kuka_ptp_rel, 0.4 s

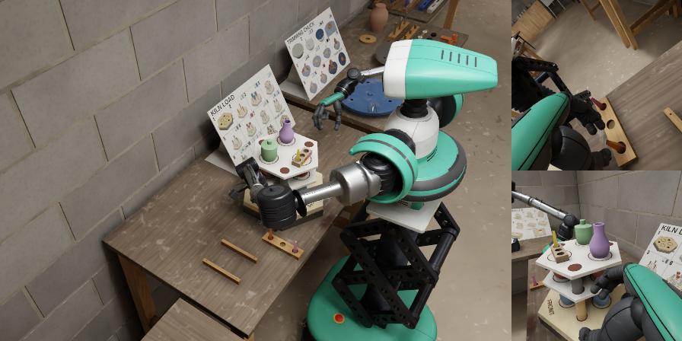R joints 72 83 -82 122 142 -42 -30, 352 -129 232, -37 58 -72, 69 70 21, 48, tips 15 15 125, 24 79 125, 6 78 125, -10 40 66, -22 39 60. L joints 92 60 -112 103 108 -95 -139, 333 286 88, -1 1 -100, 100 0 -1, 26, tips 15 -26 125, 24 -67 125, 7 -68 125, -10 -40 66, -22 -40 59. Torso joints 275. Base. Camera -228 1168 1322, 42 -60 -68, -82 -57 -1

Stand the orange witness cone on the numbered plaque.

R: PTP_REL {A1 0.04, A2 -0.09, A3 0.01, A4 -0.07, A5 -0.05, A6 -0.02, A7 0.09}
R: GRIP(48.2)
L: PTP_REL {A1 -0.92, A2 -0.41, A3 -0.17, A4 -1.05, A5 -0.53, A6 0.69, A7 -0.75}
L: GRIP(22.9)
L: SET_thumb({thumb_x -0.1, thumb_y -4.2, thumb_z 0.0})
L: SET_index({index_x 0.0, index_y 2.6, index_z 0.0})
L: SET_middle({middle_x 0.0, middle_y 2.0, middle_z 0.0})
